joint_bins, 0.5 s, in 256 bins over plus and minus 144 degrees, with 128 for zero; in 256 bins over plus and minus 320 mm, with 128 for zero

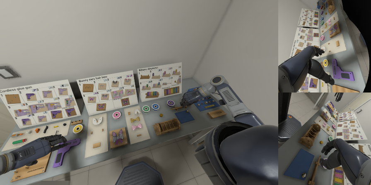R joints 85 66 -77 70 101 -95 -104, 397 -450 140, 14 -1 -99, 8 100 0, 19, tips 15 30 124, 24 64 125, 6 64 125, -10 40 66, -21 39 60. L joints 101 23 -50 121 67 -115 -82, 310 352 179, 27 17 -95, -43 90 4, 96, tips 15 12 123, 21 -106 124, 4 -106 125, -13 -107 122, -28 -104 102. Torso joints 626. Base. Camera 109 -22 688, 66 -18 -73, -26 -96 0

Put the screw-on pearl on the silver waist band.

120 128 128 104 127 130 124 56 128 128 128 128 128 128 128 128 128 128 128 128 128 128 128 128 128 128 128 128 128 128 255 128 128 128 128 128 128 128 128 128 128 128 128 128 128 128 128 128 128 128
